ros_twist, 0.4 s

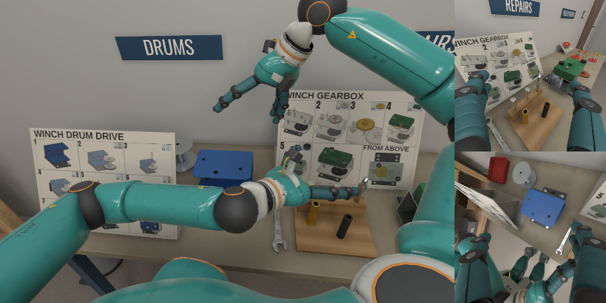R 477 -168 344, 24 43 -87, 20 -90 -39, 126, tips 0 -75 146, 12 74 147, -12 74 147. L 357 -299 251, 47 -84 -25, -87 -49 -1, 126, tips 0 75 145, 12 -74 147, -12 -74 147. Base. Camera 4 -74 648, 75 -6 -66, -13 -99 -6

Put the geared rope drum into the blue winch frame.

right_twist: {linear: {x: 0.104, y: -0.004, z: -0.113}, angular: {x: -0.32, y: 0.04, z: -0.11}}
right_gripper: {position: 0.126}
right_thumb: {thumb_x: 0.000, thumb_y: 0.000, thumb_z: 0.000}
right_index: {index_x: 0.000, index_y: 0.000, index_z: 0.000}
right_middle: {middle_x: 0.000, middle_y: 0.000, middle_z: 0.000}
left_twist: {linear: {x: 0.000, y: 0.000, z: 0.000}, angular: {x: 0.00, y: 0.00, z: 0.00}}
left_gripper: {position: 0.126}
left_thumb: {thumb_x: 0.000, thumb_y: 0.000, thumb_z: 0.000}
left_index: {index_x: 0.000, index_y: 0.000, index_z: 0.000}
left_middle: {middle_x: 0.000, middle_y: 0.000, middle_z: 0.000}
cmd_vel: {linear: {x: 0.000, y: 0.000}, angular: {z: 0.000}}
